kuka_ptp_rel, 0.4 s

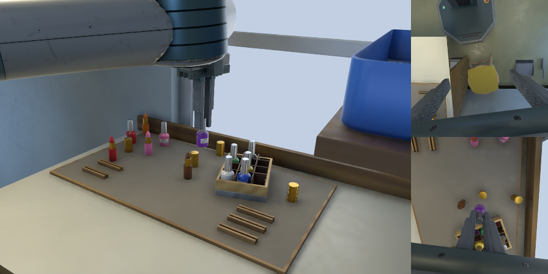R joints 101 59 -99 83 -85 91 -44, 642 -486 140, 0 0 -100, 93 -38 0, 15. L joints 116 26 -73 128 -55 96 -72, 355 72 325, 0 0 -100, 0 100 0, 128. Torso joints 616. Base. Camera -109 -792 419, 87 34 -36, 38 -92 3

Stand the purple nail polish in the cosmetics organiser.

R: PTP_REL {A1 -0.03, A2 6.00, A3 -0.43, A4 -1.87, A5 -0.89, A6 -0.18, A7 -7.86}
R: GRIP(0.0)
L: PTP_REL {A1 -0.03, A2 0.08, A3 0.01, A4 -0.07, A5 0.00, A6 0.06, A7 -0.12}
